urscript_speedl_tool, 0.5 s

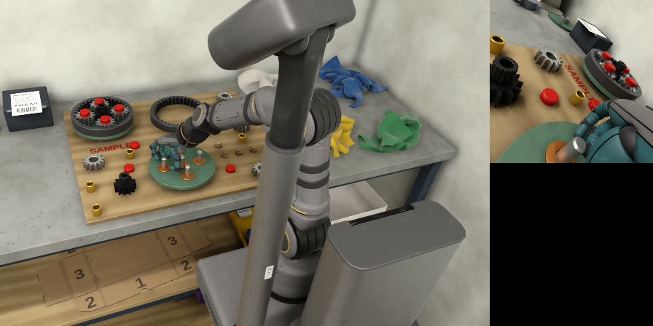R -136 774 910, -11 99 -11, -78 -1 63, 27, tips 13 12 91, 13 67 92, 5 37 62. Base. Camera 814, 6 63 77, 100 -10 0

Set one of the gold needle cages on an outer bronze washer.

speedl(in_tool([0.016, 0.001, -0.104, 0.03, -0.30, -0.01]), a=5)
rq_move(170)
set_thumb([0.000, 0.000, 0.000])
set_index([0.000, 0.000, 0.000])
set_middle([0.000, 0.000, 0.000])
set_base([0.000, 0.000, 0.000])
